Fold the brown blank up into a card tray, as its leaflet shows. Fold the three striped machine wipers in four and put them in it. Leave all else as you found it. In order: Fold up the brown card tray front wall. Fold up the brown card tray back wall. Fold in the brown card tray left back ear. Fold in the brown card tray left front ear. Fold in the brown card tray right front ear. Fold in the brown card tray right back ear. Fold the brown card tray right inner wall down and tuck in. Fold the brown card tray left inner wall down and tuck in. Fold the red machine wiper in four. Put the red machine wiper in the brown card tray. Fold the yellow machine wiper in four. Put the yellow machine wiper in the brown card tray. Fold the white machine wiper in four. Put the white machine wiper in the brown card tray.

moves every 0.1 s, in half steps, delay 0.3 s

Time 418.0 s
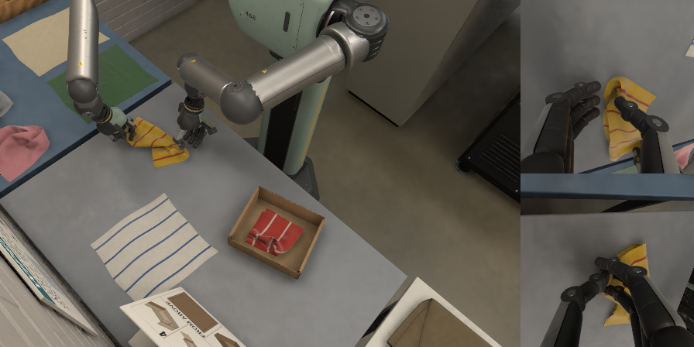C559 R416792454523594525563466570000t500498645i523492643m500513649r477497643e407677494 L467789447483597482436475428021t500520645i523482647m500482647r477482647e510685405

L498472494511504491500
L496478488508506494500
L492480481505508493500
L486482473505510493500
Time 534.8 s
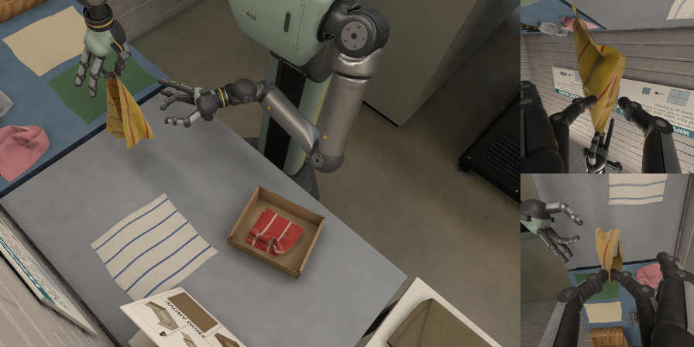C559 R430698435500600500428500431000t500494645i523578645m500510648r477587641e424616509 L458744440407507463537500407031t500525645i523399631m500477647r477398629e573749414

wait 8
R504498502500498500500 L505500496500506500500
R504498502500496500500 L507502492500510500500
R504498499500494500500 L509502488500514500500
R504498499500492500500 L510504487500516500500
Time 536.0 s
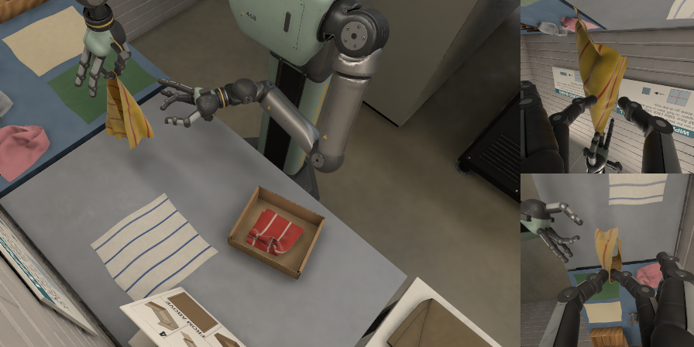C559 R430698435500600500428500430000t500494645i523578645m500510648r477587641e424616509 L458744440407507463537500407031t500525645i523399631m500477647r477398629e573749414

R503498500500488500500 L512504486500518500500
R501498502500486500500 L510504484500520500500
R501498502500484500500 L509504483500522500500
R504498502501482502500 L509506483500522500500
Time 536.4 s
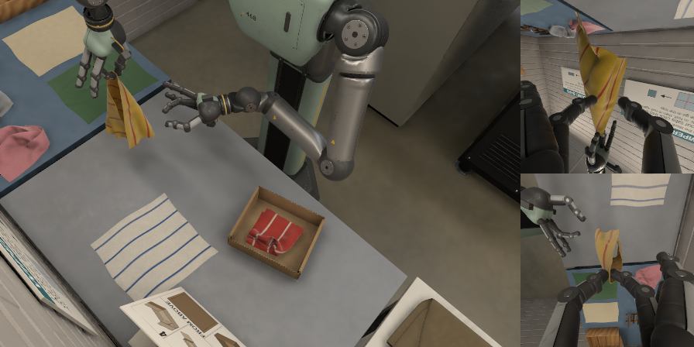C559 R430698434500600500432500427000t500494645i523578645m500510648r477587641e424616509 L459745438404507473527500404031t500525645i523399631m500477647r477398629e578744405

R504498502501480502500 L509506483500522500500
R504498502500478500500 L508506484500524500500
R501498502500478500500 L506506482500526500500e520436451
R501500502500478500500 L504506482500526500500
